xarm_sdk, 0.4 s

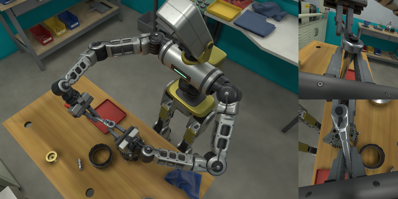R 506 -147 330, -25 57 -78, 92 38 -1, 13. L 475 -70 308, 17 -99 1, -99 -17 1, 23. Base. Camera 655 383 1176, -39 -43 -82, -74 68 0
right.set_servo_cartesian([506.1, -147.2, 330.1, -179.2, -38.6, 112.0])
right.set_gripper_position(99)
left.set_servo_cartesian([475.1, -70.5, 308.5, 59.4, -89.4, 40.5])
left.set_gripper_position(176)
base.move(0.0, 0.0, 0.0)

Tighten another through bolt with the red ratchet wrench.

right.set_servo_cartesian([499.9, -149.0, 331.1, -178.9, -38.8, 106.9])
right.set_gripper_position(0)
left.set_servo_cartesian([474.6, -69.6, 307.8, 56.8, -89.5, 43.1])
base.move(0.0, -0.1, 0.0)
